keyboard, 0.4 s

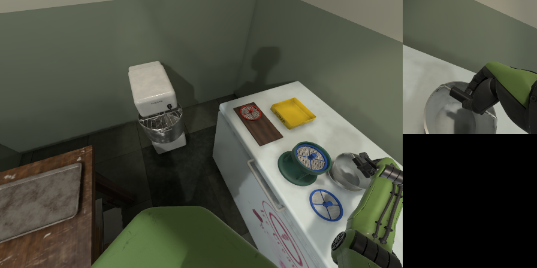R 696 610 248, 14 94 30, 93 -23 28, 11, tips 16 32 125, 21 59 126, 4 57 125, -13 53 122. Base. Camera 735, 0 83 56, 100 0 0

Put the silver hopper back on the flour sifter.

> r18 x11
